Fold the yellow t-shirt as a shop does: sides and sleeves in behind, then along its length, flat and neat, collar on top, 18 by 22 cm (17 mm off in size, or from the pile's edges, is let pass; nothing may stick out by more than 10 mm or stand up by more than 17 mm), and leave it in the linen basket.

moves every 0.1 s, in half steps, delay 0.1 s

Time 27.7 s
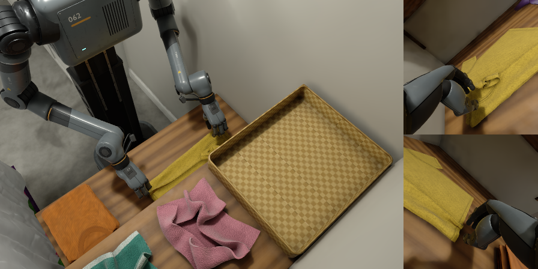C560 R452792360505600494570492429017t517532623i525565624m506566624r486567621e354722415 L517788418504600494442508581020t517470622i525434624m506432624r486432621e465718519

R518514516493500493500t499497501i500500501m500499501 L480522483492510494500t500503501i500501500r500503500
R517516514493500493500t500502500i500499500m500499500r500497500 L482522487492510494500t500499501i500504501m500504501r500504500
R515516511493500493500t501511497i500494498m500497499e514502518 L485524489492508494500t499500501i500502501m500504500
R510518510495500494500t500499500i500499500m500499500r500498500e510502507 L489526492494506495500i500503500m500505500r500502500
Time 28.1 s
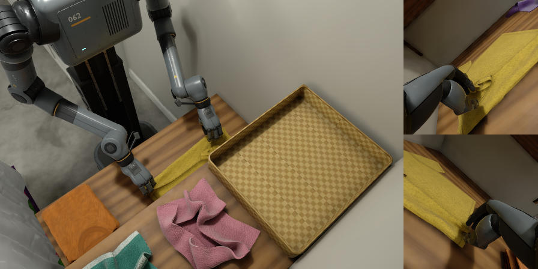C560 R456796363511599489570485430013t517534622i525563624m506565624r486564621e358723420 L513793414508599487449515585018t517470624i525436625m506435625r486436621e462719517

R509520509t500503499i500497500m500498500e508502499 L491524491497504498500t500493498i500504498m500502499
R510520507t499495502i500503501m500500501r500498500e509504494 L493524493t500498500i500502500m500502500r500501500
R506520505t500499501i500501500r500499500e507504490 L494524495t500498500i500502500r500501500
R505520504t501507498i500496499m500497499r500499500e505502489 L494522498t501494498i500504499m500502499r500501500
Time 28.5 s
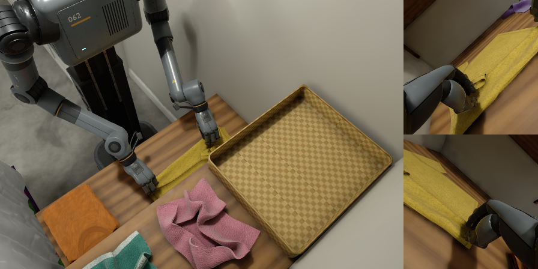C560 R458800364512599488569483430013t517534623i525563624m506564625r486562621e360723419 L512798413509599486451517585012t517467623i525439625m506438624r486438621e460720514

R502516504t500499500i500501500m500499500r500498500e506500495 L498518499t500499500i500501500m500501500
R500512503t500506498i500497499m500497499r500496500e506502499 L498514499t500502501i500498501
Rt501511496i500494498m500496498 Li500497501
R500502500t502516494i499491497m500495498
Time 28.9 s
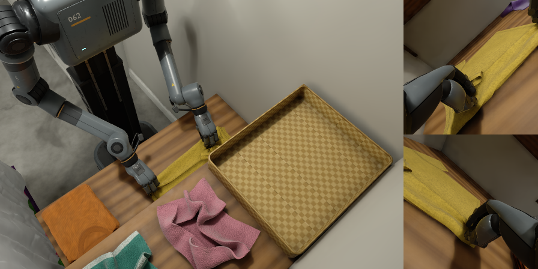C560 R458803365512599488569483430003t517540621i525559623m506560623r486559621e361724419 L511801412509599486451517585011t517467624i525439625m506439624r486438621e459721512

Rt501511496
Rt500505499i500497499r500499500
Rt500501500i500498500m500500501
Rt501499501i500498500r500498500
R501500498t501498501i500499500 Lt500501500
R504500495502500501500t500496502i500500501m500501501r500501500 L500502500
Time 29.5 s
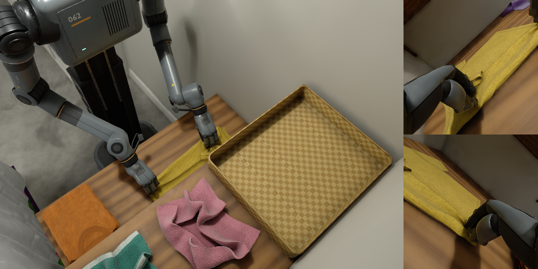C560 R458803365512599488569483430000t518545620i524557623m506558623r487556621e361724419 L511801412509599486451517585012t517467624i525439625m506439624r486438621e459721512

R506500495502500504500t500491503i500503501m500503501r500504500 L501504498t500502500i500498500m500498500r500499500
R506502495502500504500t499485503i501507501m500506501r499508500 L502506497502500501500
R504504495503500502500t499490502i500504501m500503501r500504500 L502506497503500502500t500502500r500498500
R502506497503500502500t499491501i501506500m500505500r499506500 L502504497505500504500t500502500i500498500m500498500r500498500
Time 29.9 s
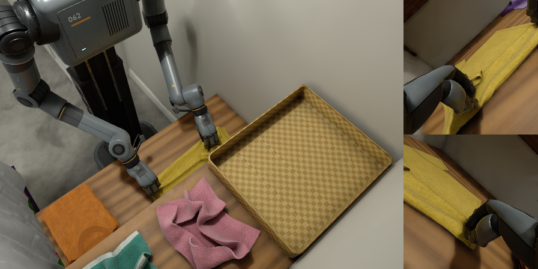C560 R459803364510599490570486430013t517533623i525562624m506562624r486562621e362724416 L512802412508599487451515586016t517469624i525437625m506437624r486437621e460721511

R501506498i500503500 L502502497r500498500
R501504498502500501500m500503500 L502502497502500501500t500502500
Rr500501500
Rm500502501 L500500500
